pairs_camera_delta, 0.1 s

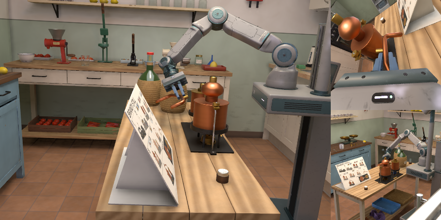R 70 -66 1430, 27 71 -65, -91 40 6, 15. Base. Camera 1231, 5 -97 -25

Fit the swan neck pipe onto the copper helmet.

position x=+20 y=-58 z=+3 rotation rx=+0.6 ry=+3.5 rz=-14.1 grip=-15 | base forward=+0 left=+0 turn_left=+0.0
